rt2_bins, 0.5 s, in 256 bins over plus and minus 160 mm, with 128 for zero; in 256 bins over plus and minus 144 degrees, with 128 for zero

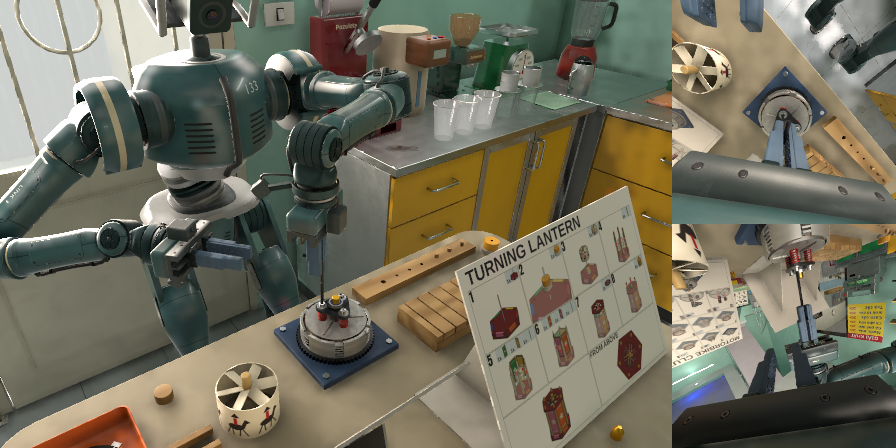R 443 -146 1013, 78 63 0, -63 78 -1, 22. L 497 -39 983, 0 0 -100, -52 85 0, 5. Base. Camera 1049 -415 1456, -69 52 -51, 60 80 1

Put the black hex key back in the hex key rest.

0 128 128 128 128 128 128 203 128 128 131 128 128 128 255 128 128 128
